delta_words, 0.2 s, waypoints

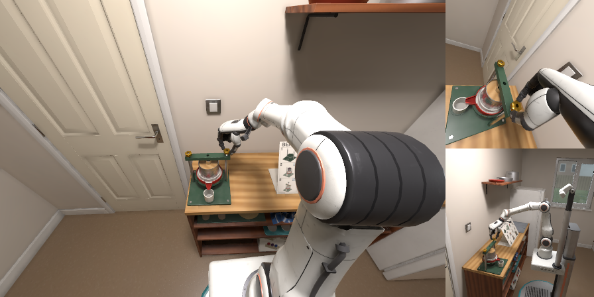R 23 510 586, -7 100 7, -79 -10 61, 15, tips 23 41 176, 22 91 178, 9 64 89, -15 61 79, -31 59 72. Base. Camera 775, 0 65 76, 100 0 0

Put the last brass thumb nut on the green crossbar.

R down 9 tipaway 0 close 15t501513497i501487496m500500500r500500500l501500500 B500500500
